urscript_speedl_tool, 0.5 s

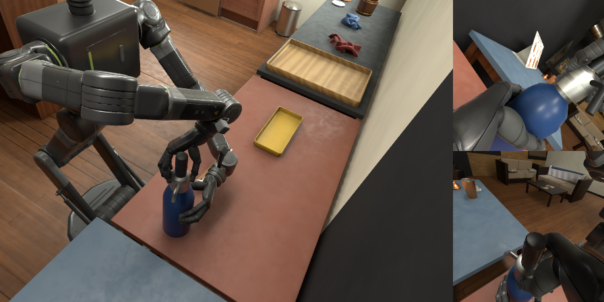R -22 660 505, 5 89 -46, -99 0 -11, 46, tips 14 18 125, 22 78 126, 4 79 125, -13 72 122, -28 74 109. L -23 781 504, -93 8 -37, -37 0 93, 85, tips 15 3 124, 21 -96 126, 4 -97 126, -12 -97 122, -28 -95 107. Base. Camera 918, 11 72 68, 99 -15 0

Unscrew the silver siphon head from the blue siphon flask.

speedl(in_tool([0.008, 0.001, -0.012, 0.00, 0.00, 0.00]), a=5) # right
rq_move(110) # right
set_thumb([0.001, -0.045, 0.007]) # right
set_index([0.003, 0.031, 0.002]) # right
set_middle([0.000, 0.023, 0.003]) # right
set_ring([0.000, 0.012, 0.000]) # right
set_little([0.000, 0.012, 0.000]) # right
speedl(in_tool([0.000, -0.001, 0.000, 0.00, 0.00, 0.00]), a=5) # left
rq_move(71) # left
set_thumb([0.000, 0.000, 0.000]) # left
set_index([0.000, 0.000, 0.000]) # left
set_middle([0.000, 0.000, 0.000]) # left
set_ring([0.000, 0.000, 0.000]) # left
set_little([0.000, 0.000, 0.000]) # left
set_base([0.000, 0.000, 0.000])
